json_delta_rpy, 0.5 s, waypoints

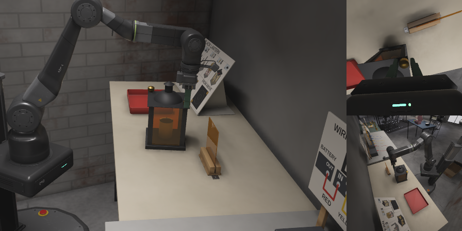R 584 253 198, 0 0 -100, 35 -94 0, 33. Base. Camera 1007 -979 738, -33 85 -42, 92 39 8

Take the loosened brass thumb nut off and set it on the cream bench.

{"arm": {"position": {"x": -0.1, "y": 0.8, "z": -0.3}, "rotation": {"roll": -0.2, "pitch": 0.1, "yaw": -23.5}}}
